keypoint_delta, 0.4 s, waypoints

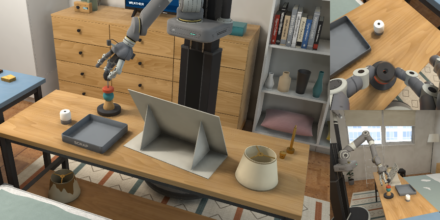R -257 730 1731, -53 82 -21, -41 -3 91, 34, tips 0 -30 175, 30 94 176, 0 28 177, -30 95 177. Base. Camera 940, 1 47 88, 100 -3 0

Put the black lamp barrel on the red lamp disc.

R500506500495500513507501487t500518494i500500500m500471489r500500499 B500500500
